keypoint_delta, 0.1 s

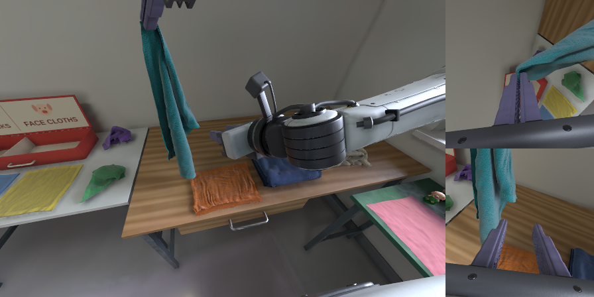R -3 243 337, -43 50 75, 86 0 50, 43. L -157 8 418, -55 57 61, 39 82 -42, 3. Base. Head -12 42. Camera 1369, 0 67 74, 100 0 0

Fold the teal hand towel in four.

R500500500 L500500500501503499499495503 B500500500 E501500
